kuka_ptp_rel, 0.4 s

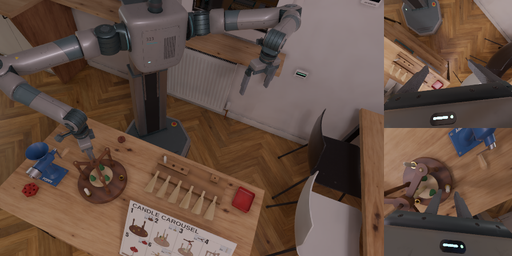R joints 88 87 -108 129 -103 75 133, 383 -464 134, 0 0 -100, -100 -3 0, 40. L joints 116 58 -96 117 109 -98 59, 499 317 405, 0 0 -100, 0 100 0, 128. Torso joints 787. Base. Camera 1081 -379 1185, -50 33 -80, 44 89 10

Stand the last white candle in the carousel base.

R: PTP_REL {A1 5.19, A2 -2.96, A3 7.74, A4 2.76, A5 9.03, A6 9.62, A7 -0.78}
L: PTP_REL {A1 -0.03, A2 -0.04, A3 -0.02, A4 -0.08, A5 -0.02, A6 0.00, A7 -0.05}
